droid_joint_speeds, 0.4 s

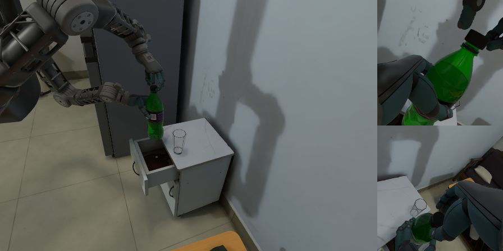R joints 134 1 -127 90 109 -85 130, 525 -22 329, 1 2 -100, 53 -85 -2, 43, tips 15 18 124, 24 76 126, 6 76 125, -10 40 66. L joints 10 13 -41 118 -18 -54 109, 527 -38 196, 48 -77 -41, -85 -53 1, 66, tips 15 -7 124, 20 -87 126, 3 -89 125, -13 -89 121. Torso joints 54. Base. Camera 365 -849 766, 30 73 -61, 94 -32 9

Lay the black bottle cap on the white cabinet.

[-0.70, -0.09, 0.46, -0.93, 0.21, -1.12, 1.32, 0.55, 0.000, 0.000, 0.000, 0.000, 0.000, 0.000, 0.000, 0.000, 0.000, 0.000, 0.000, 0.000, 0.00, 0.00, 0.00, 0.00, -0.01, 0.01, 0.00, 0.47, 0.000, 0.000, 0.000, 0.000, 0.000, 0.000, 0.000, 0.000, 0.000, 0.000, 0.000, 0.000, 0.002, 0.000, 0.000, 0.000]
